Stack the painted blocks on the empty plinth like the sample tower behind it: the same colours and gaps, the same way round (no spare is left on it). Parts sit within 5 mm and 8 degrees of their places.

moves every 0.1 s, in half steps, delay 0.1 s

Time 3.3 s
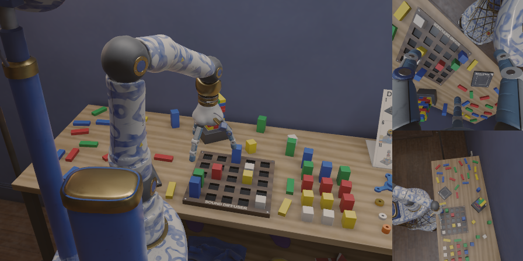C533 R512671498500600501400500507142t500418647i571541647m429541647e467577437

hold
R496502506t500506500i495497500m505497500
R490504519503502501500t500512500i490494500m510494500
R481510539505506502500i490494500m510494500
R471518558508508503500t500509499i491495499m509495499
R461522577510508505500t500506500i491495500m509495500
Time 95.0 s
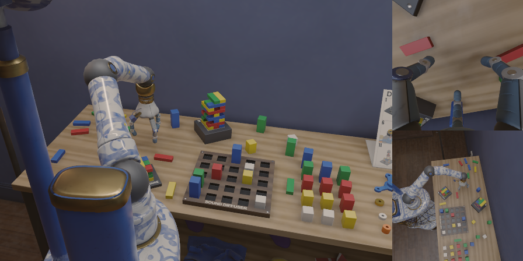C533 R456715581499600500451500587099t500442647i549529646m450528646e434619510

B504538491
B504543490
B505547489
B506550489
B506554488
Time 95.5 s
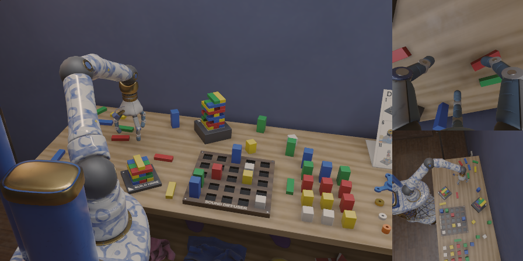C533 R439715585500600500454500589099t500442647i549529646m450528646e416619515

B506556487
B506557487
B506556487
B506556488
B506555488
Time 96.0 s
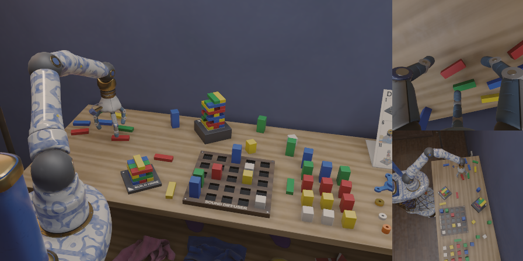C533 R415715592500600500459500591099t500442647i549529646m450528646e390619523

B506552488
B506550488
B505545490
B504540491
B504535492
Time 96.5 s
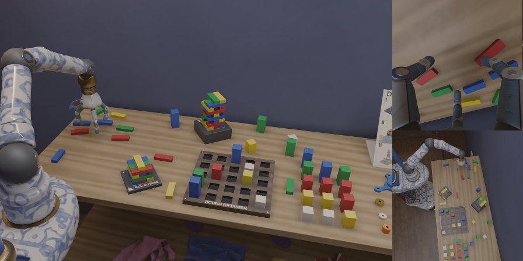C533 R395715599500600500463500593099t500442647i549529646m450528646e366619531

B503529493
B503523495
B502517496
B501510498
hold
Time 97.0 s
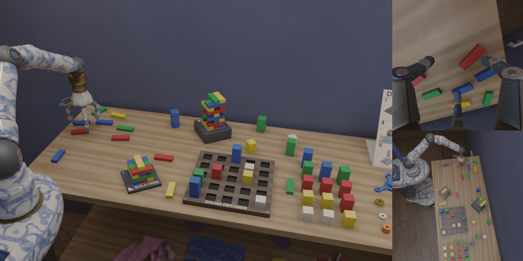C533 R386715603500600500465500594099t500442647i549529646m450528646e354619536

hold
hold
hold
R500500506502500499500t500502499i499499500m501499500
R501498515503500497500t500508499i494496500m506497500
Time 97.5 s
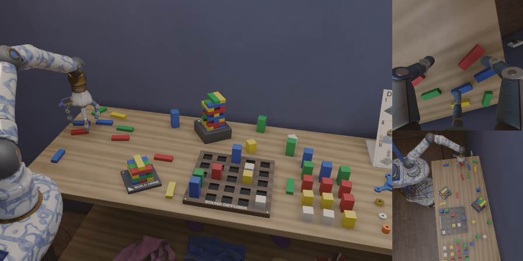C533 R385715603500600500465500594099t500442647i549529646m450528646e353619536

R501498525506500493500t500513500i489493500m511494500
R502498538512500491500t500510500i489494500m511494500
R504500550517500487500t500508500i489494500m511494500
R504500561518500485500t500509500i490494500m510494500
R504500567520500484500t500511500i490494500m510494500
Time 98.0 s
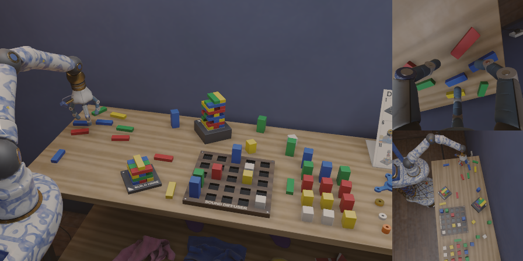C533 R386715614508599510465494593071t500456646i537522646m462522646e352622538

R505500569520500484500t500512500i492495500m509495500
R505500569521500483500t500503499i496497499m504498499
R503502570521498483500t500501500i499499500m501500500
R503502570521498483500t500501500i499499500m501499500
R505504569521500483500t500506499i495497499m506497499e489552515
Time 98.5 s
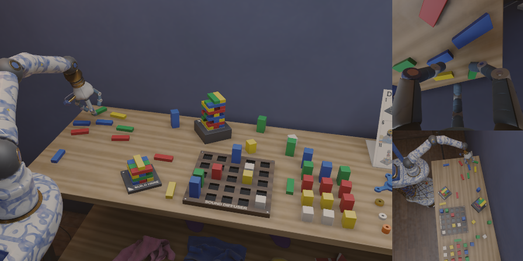C533 R388715633523594527463483591051t500465646i529516646m471517646e350631542

R505506569522500485500t500503500i498499500m502499500
R503508565520500486500t500502499i496498499m504498499
R505510554517500487500t500499501i501501501m499501501
R503512542513500489500
R501512525509500495500m498501501
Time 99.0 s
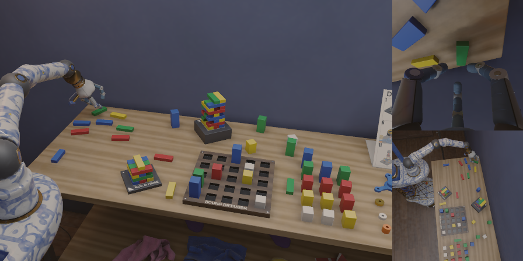C533 R390717650534584541460473588044t500469646i526515646m474515646e350646546

R501510513506500498500
R501506504
hold
hold
hold
hold
